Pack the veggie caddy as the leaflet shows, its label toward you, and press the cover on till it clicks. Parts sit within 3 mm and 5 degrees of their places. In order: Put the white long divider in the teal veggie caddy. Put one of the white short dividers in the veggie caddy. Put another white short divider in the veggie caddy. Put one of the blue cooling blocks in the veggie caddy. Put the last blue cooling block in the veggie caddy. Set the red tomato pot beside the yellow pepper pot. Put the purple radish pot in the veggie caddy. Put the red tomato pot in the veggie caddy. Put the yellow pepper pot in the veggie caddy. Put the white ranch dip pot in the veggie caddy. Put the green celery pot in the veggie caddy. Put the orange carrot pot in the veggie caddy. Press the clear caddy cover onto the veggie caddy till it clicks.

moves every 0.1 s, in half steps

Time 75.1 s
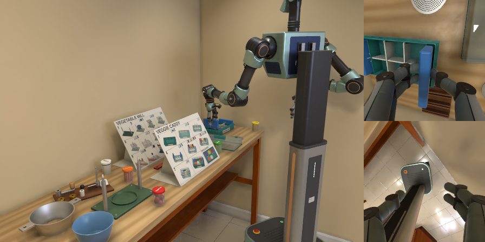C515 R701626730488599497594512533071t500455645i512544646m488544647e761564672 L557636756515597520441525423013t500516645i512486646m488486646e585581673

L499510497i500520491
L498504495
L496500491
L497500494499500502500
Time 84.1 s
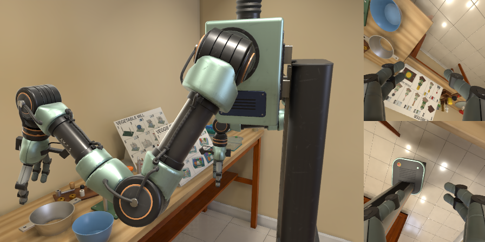C515 R535636518494600493510508599071t500455645i512544646m488544647e617565513 L405584410471595512503513401071t500544645i512456647m488456647e481573379

B490536517
B491531515
B493526513
B494522510
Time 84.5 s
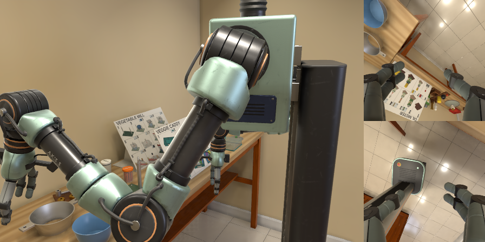C515 R532636504494600493506508600071t500455645i512544646m488544647e614565502 L406584391471595511508513401071t500544645i512456647m488456647e483573362

R503500503 B495518508
B496513506
B498508504
hold
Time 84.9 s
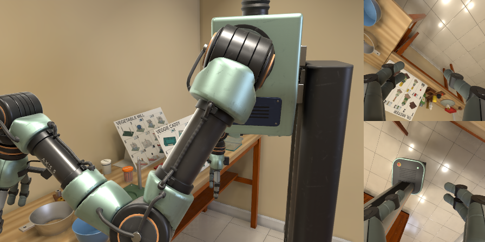C515 R530636499494600493504508600071t500455645i512544646m488544647e612565497 L407584384471595510509513401071t500544645i512456647m488456647e484573354

hold
hold
R482504512502506500500
R459510519502514498500
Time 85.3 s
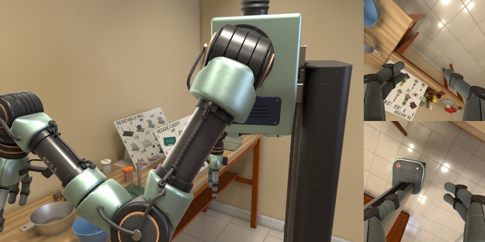C515 R528637501494600493507507599071t500455645i512544646m488544647e611566496 L407584385471595510509513401071t500544645i512456647m488456647e484573354

R429514532503522497500
R409516543505528495500
R394512550505532493500
R387504554505534493500
